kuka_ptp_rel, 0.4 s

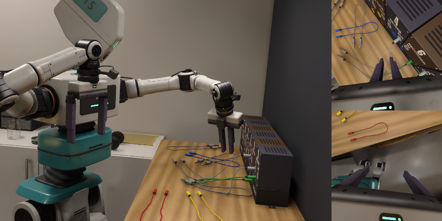R joints 113 57 -72 129 -54 110 -100, 280 -220 244, 0 0 -100, 0 -100 0, 128. L joints 105 39 -102 82 -94 102 -53, 540 324 131, 2 34 -94, 100 -6 0, 22. Torso joints 387. Base. Camera 1070 -1148 552, -48 86 -18, 87 50 6

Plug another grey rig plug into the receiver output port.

R: PTP_REL {A1 -0.05, A2 0.03, A3 -0.01, A4 0.06, A5 -0.05, A6 -0.04, A7 0.00}
L: PTP_REL {A1 1.61, A2 2.55, A3 -5.64, A4 -6.01, A5 9.98, A6 3.52, A7 28.95}
